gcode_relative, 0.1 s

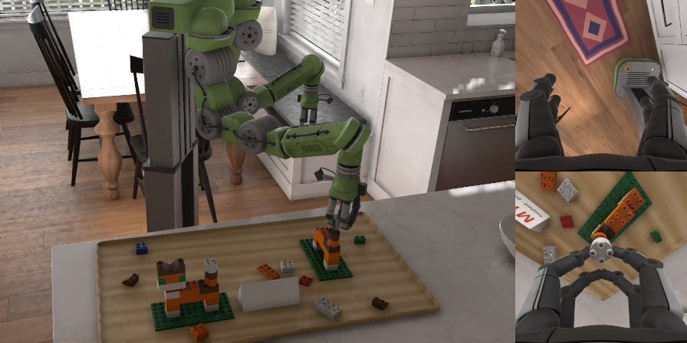R 509 -446 160, 0 0 -100, 34 94 0, 24, tips 19 -19 146, 18 21 146, -18 5 140, -18 -5 140. L 316 397 73, 0 0 -100, 0 -100 0, 126, tips 18 74 147, 18 -74 147, -18 -74 147, -18 74 147. Base. Camera 530 -1779 982, -17 87 -46, 98 20 3

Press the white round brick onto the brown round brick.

T1 G91 G1 X0.7 Y-1.3 Z-1.9 A0.0 B0.0 C0.0 S9.6
